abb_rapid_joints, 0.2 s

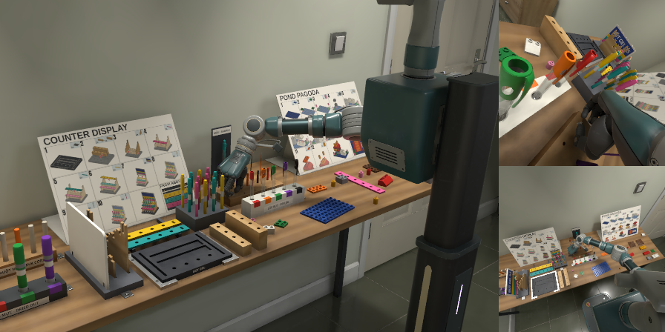R joints 61 7 -72 54 92 -64 -75, 580 121 31, 11 3 -99, -30 95 0, 5, tips 18 32 107, 18 61 108, 7 43 74, -10 41 66, -22 39 59. Torso joints 710. Base. Camera -709 1152 785, 71 -60 -37, -64 -77 4
MoveAbsJ [61.2,7.0,-71.7,54.0,92.0,-64.4,-75.1], vmax, fine, tool0;
g_MoveTo 4.8;
Set_thumb [17.5,32.4,106.5];
Set_index [18.1,61.1,108.2];
Set_middle [6.6,43.4,74.0];
Set_ring [-9.9,40.6,65.9];
Set_little [-21.5,39.2,59.3];
Set_torso [709.6];
Set_base [0.0,0.0,0.0];

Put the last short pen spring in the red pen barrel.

g_MoveTo 0.0;
Set_thumb [17.5,37.4,106.5];
Set_index [19.1,56.1,108.2];
Set_middle [6.6,43.5,74.2];
Set_ring [-10.0,40.6,66.0];
Set_little [-21.0,39.3,58.6];
